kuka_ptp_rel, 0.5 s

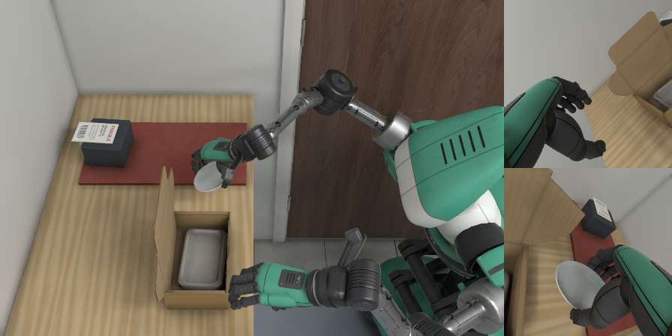R joints 154 33 -104 76 71 -98 81, 731 -243 938, 9 -10 -99, 68 -72 13, 62, tips 16 9 124, 21 86 125, 4 87 125, -12 85 122, -27 84 109. L joints 127 20 -19 60 54 -95 -10, 742 199 1103, 33 -19 -92, -79 48 -38, 60, tips 15 -9 124, 21 -84 126, 4 -85 125, -12 -85 122, -28 -86 109. Torso joints 24. Base. Camera 896 686 2024, -19 -64 -75, -96 28 0

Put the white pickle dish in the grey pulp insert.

R: PTP_REL {A1 -4.38, A2 -15.28, A3 3.68, A4 -14.48, A5 2.20, A6 10.05, A7 -14.76}
R: GRIP(47.2)
L: PTP_REL {A1 0.07, A2 0.00, A3 0.00, A4 -0.05, A5 0.00, A6 -0.01, A7 -0.01}
L: GRIP(60.0)
